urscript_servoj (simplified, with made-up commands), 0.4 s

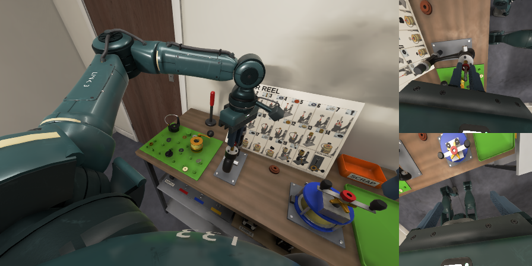R joints 131 45 -94 119 -52 98 -105, 317 -154 317, 0 0 -100, 0 -100 0, 110. L joints 113 42 -105 111 106 -85 -38, 416 155 183, 0 -1 -100, -97 23 -1, 17. Torso joints 333. Base. Head 37 40. Camera 97 51 482, 61 46 -64, 60 -80 0
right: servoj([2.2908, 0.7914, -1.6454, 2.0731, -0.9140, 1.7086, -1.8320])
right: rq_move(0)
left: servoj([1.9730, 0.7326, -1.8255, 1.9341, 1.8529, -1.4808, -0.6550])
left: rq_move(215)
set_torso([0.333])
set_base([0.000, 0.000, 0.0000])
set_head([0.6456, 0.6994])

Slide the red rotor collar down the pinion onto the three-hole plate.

right: servoj([2.2902, 0.7915, -1.6458, 2.0745, -0.9147, 1.7076, -1.8312])
left: servoj([1.9830, 0.7233, -1.8516, 1.9312, 1.8569, -1.4669, -0.6661])
left: rq_move(255)
set_base([0.000, 0.000, -0.0002])
set_head([0.6432, 0.6995])
